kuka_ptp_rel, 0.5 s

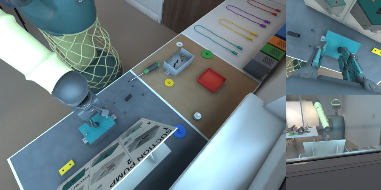R joints 145 26 -2 106 -31 -40 13, 701 -415 104, 0 1 -100, -9 -100 -1, 45. Torso joints 531. Camera 960 -454 645, -28 37 -89, 80 60 -1

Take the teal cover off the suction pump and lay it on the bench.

PTP_REL {A1 -0.24, A2 0.39, A3 -1.65, A4 -1.08, A5 1.10, A6 -0.04, A7 1.38}
